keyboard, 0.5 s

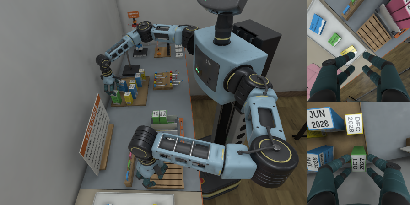R -351 742 898, 0 100 0, -25 0 -97, 37, tips 19 -26 131, 19 27 131, -19 27 131, -19 -27 131. L -77 639 278, 0 100 0, 75 0 66, 17, tips 19 16 131, 19 -16 131, -19 -17 131, -19 16 131. Base. Camera 1656, -8 70 71, 99 12 0

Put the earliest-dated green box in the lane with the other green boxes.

R> f5 x21 thumb 0 7 -3 index 0 -12 -4 middle 0 -10 -3 ring 0 10 -3
